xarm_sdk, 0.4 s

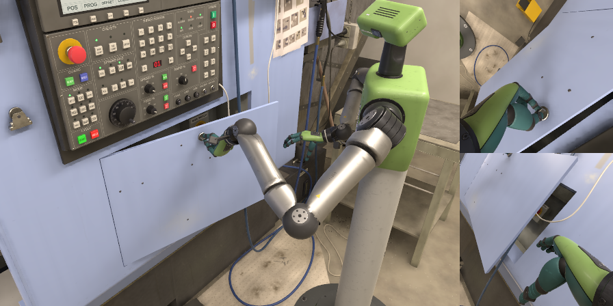R 358 -203 198, 51 9 -85, 84 15 52, 96, tips 15 -12 123, 21 105 124, 4 107 125, -13 107 122, -28 104 102. L 610 203 431, 85 -53 -1, -2 -5 100, 0, tips 16 -40 124, 16 -54 125, 7 -45 64, -10 -43 57, -22 -42 51. Camera 99 1254 1069, 32 -80 -51, -93 -36 -1
right.set_servo_cartesian([358.1, -202.6, 198.5, 148.6, 0.2, 100.0])
right.set_gripper_position(850)
right.move_thumb(15.0, -12.2, 123.0)
right.move_index(21.1, 105.4, 124.0)
right.move_middle(4.2, 106.7, 124.9)
right.move_ring(-12.5, 106.7, 121.6)
right.move_little(-28.1, 104.4, 102.2)
left.set_servo_cartesian([610.4, 203.0, 431.0, 90.5, -3.1, 58.0])
left.set_gripper_position(0)
left.move_thumb(16.0, -39.8, 123.9)
left.move_index(16.4, -53.9, 124.9)
left.move_middle(6.6, -44.8, 63.8)
left.move_ring(-9.7, -42.6, 56.7)
left.move_little(-21.7, -41.6, 51.3)

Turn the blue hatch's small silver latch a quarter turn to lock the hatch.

right.set_servo_cartesian([357.8, -202.5, 198.6, 148.6, 0.3, 99.9])
right.move_thumb(14.9, -12.0, 123.1)
right.move_index(20.9, 105.2, 124.0)
right.move_middle(4.0, 107.4, 124.7)
right.move_ring(-12.6, 106.7, 121.6)
left.set_servo_cartesian([581.9, 224.0, 431.0, 90.3, -2.9, 52.5])
left.set_gripper_position(3)
left.move_thumb(20.7, -75.6, 104.0)
left.move_index(23.6, -20.9, 104.9)
left.move_middle(6.5, -44.8, 64.3)
left.move_ring(-9.8, -42.9, 57.4)
left.move_little(-20.9, -41.8, 51.8)
